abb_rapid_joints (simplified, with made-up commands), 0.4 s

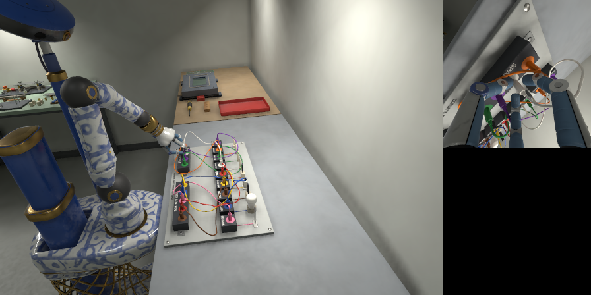R joints -17 -4 55 137 -51 35 97, 285 308 70, 58 16 -80, 77 21 60, 25, tips 0 -16 147, 21 6 143, -22 9 145. Torso joints 432. Base. Camera 413 -753 702, 4 85 -52, 99 -9 -7
MoveAbsJ [-16.9,-4.3,54.9,136.7,-51.3,35.5,97.4], v10, fine, tool0;
g_MoveTo 25.3;
Set_thumb [0.0,-16.5,146.5];
Set_index [20.9,6.4,143.3];
Set_middle [-21.9,8.9,144.6];
Set_torso [431.6];
Set_base [0.0,0.0,0.0];

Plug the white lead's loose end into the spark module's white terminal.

MoveAbsJ [-16.9,-4.2,55.0,136.6,-51.4,35.6,97.4], v10, fine, tool0;
g_MoveTo 23.5;
Set_thumb [0.0,-20.0,146.6];
Set_index [17.4,8.5,146.0];
Set_middle [-17.8,8.3,146.1];
